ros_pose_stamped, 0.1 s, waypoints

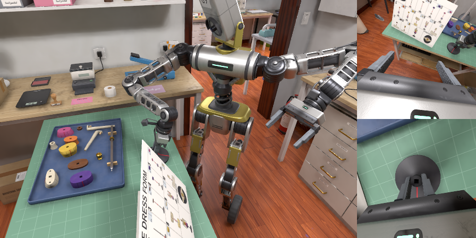R 421 -172 41, 20 -28 -94, -79 -61 1, 27. L 371 321 288, 65 -47 -60, -59 -81 0, 110. Base. Camera 1057 302 751, -73 -40 -56, -48 88 0
right_pose: {position: {x: 0.4207, y: -0.1721, z: 0.0411}, orientation: {x: 0.884, y: -0.434, z: 0.154, w: 0.081}}
right_gripper: {position: 0.0273}
left_pose: {position: {x: 0.3709, y: 0.3208, z: 0.2880}, orientation: {x: 0.851, y: -0.276, z: 0.426, w: 0.136}}
left_gripper: {position: 0.1100}
base: {forward: 0.0000, left: 0.0000, turn_left: 0.000}

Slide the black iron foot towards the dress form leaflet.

right_pose: {position: {x: 0.4532, y: -0.1461, z: 0.0411}, orientation: {x: 0.838, y: -0.517, z: 0.148, w: 0.094}}
right_gripper: {position: 0.0142}
left_pose: {position: {x: 0.3721, y: 0.3214, z: 0.2882}, orientation: {x: 0.850, y: -0.279, z: 0.426, w: 0.136}}
